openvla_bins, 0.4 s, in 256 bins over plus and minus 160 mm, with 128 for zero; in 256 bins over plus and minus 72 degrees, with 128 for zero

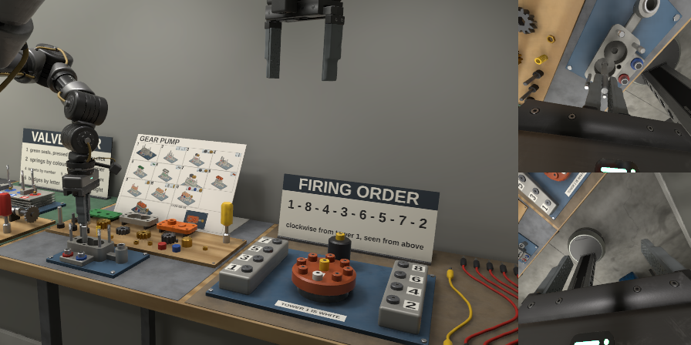R 58 -148 665, -3 98 22, 61 19 -77, 110. L -455 118 1186, -3 98 21, -5 21 -98, 11. Camera 484, 3 -98 -22

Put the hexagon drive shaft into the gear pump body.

128 128 128 128 128 128 255 128 132 129 128 129 128 0
